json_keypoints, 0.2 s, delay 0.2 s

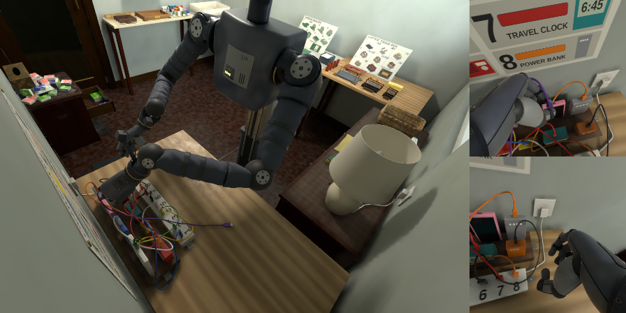R 493 -168 157, 22 32 -92, 83 -56 0, 15, tips 17 26 106, 17 68 108, 6 43 74, -10 40 66, -21 39 59. L 630 -19 220, -1 -49 -87, -99 -9 6, 0, tips 14 -38 124, 16 -57 126, 7 -45 63, -10 -43 56, -22 -41 51. Base. Camera 708 497 856, -56 -42 -72, -69 71 12
{"right": {"points": [467.3, -206.8, 268.0, 479.0, -158.4, 157.4, 507.8, -178.0, 157.4], "thumb": [17.1, 25.9, 106.3], "index": [17.1, 67.9, 107.8], "middle": [6.3, 43.5, 74.0], "ring": [-10.0, 40.1, 66.0], "little": [-21.1, 39.4, 59.3]}, "left": {"points": [631.3, 39.4, 324.7, 620.5, -20.0, 220.5, 640.4, -18.1, 219.3], "thumb": [14.4, -38.0, 124.3], "index": [16.5, -56.9, 125.5], "middle": [6.8, -45.1, 62.9], "ring": [-10.1, -42.8, 56.0], "little": [-21.7, -41.4, 51.1]}, "base": [0.0, 0.0, 0.000]}

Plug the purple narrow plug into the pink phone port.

{"right": {"points": [470.0, -207.4, 268.5, 481.2, -160.0, 157.4, 509.9, -179.3, 157.5], "thumb": [17.1, 26.0, 106.2], "index": [17.3, 68.0, 108.1], "middle": [6.3, 43.6, 74.2], "ring": [-10.1, 40.1, 66.1], "little": [-20.8, 39.4, 59.3]}, "left": {"points": [662.5, 39.0, 296.0, 656.8, -15.4, 188.8, 676.8, -14.8, 189.3], "thumb": [16.0, -49.9, 120.4], "index": [18.1, -45.7, 121.7], "middle": [6.8, -45.1, 62.8], "ring": [-10.2, -43.1, 55.8], "little": [-21.0, -40.5, 51.9]}, "base": [0.2, 0.0, 0.000]}
